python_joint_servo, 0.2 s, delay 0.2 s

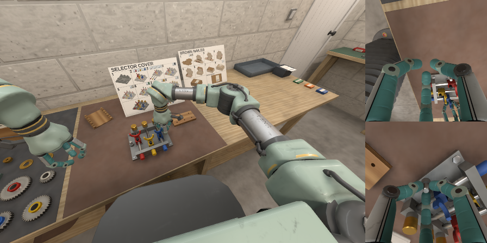R joints 84 11 -91 79 -129 105 92, 538 -12 868, 0 0 -100, -54 84 0, 13, tips 0 -14 146, 13 7 147, -12 7 147. L joints 109 64 -101 126 -115 110 60, 381 306 991, -1 0 -100, 83 56 0, 18, tips 0 17 147, 14 -9 146, -15 -8 146. Torso joints 344. Base. Head -12 46. Camera 105 -15 1379, 67 -15 -72, -21 -98 0
right.servo_j([1.458, 0.199, -1.586, 1.384, -2.253, 1.829, 1.613])
right.gripper.move(0.013)
right.move_thumb(0.000, -0.014, 0.146)
right.move_index(0.013, 0.007, 0.147)
right.move_middle(-0.012, 0.007, 0.147)
left.servo_j([1.909, 1.124, -1.769, 2.203, -2.009, 1.916, 1.043])
left.gripper.move(0.018)
left.move_thumb(0.000, 0.017, 0.147)
left.move_index(0.014, -0.009, 0.146)
left.move_middle(-0.015, -0.008, 0.146)
torso.move(0.344)
base.move(0.000, 0.000, 0.000)
head.move(-0.215, 0.806)

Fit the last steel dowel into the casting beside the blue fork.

right.servo_j([1.487, 0.207, -1.581, 1.394, -2.237, 1.852, 1.603])
right.gripper.move(0.017)
right.move_thumb(0.000, -0.016, 0.146)
right.move_index(0.014, 0.008, 0.147)
right.move_middle(-0.014, 0.009, 0.147)
left.gripper.move(0.017)
left.move_thumb(0.000, 0.016, 0.146)
left.move_middle(-0.015, -0.009, 0.146)
